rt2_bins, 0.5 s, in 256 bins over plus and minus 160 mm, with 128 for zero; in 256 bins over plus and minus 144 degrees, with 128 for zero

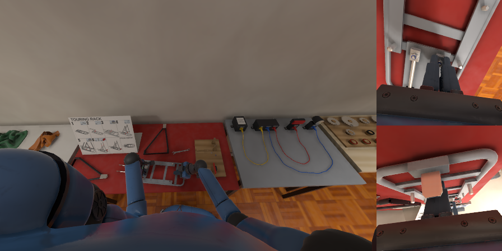R 365 142 24, -6 70 -71, -100 -9 0, 0. L 326 357 36, 0 0 -100, -98 -18 0, 9. Base. Camera 103 12 902, 61 10 -78, 17 -99 0

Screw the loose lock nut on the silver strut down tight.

0 128 128 128 128 128 128 255 128 128 128 128 128 73 255 128 128 128
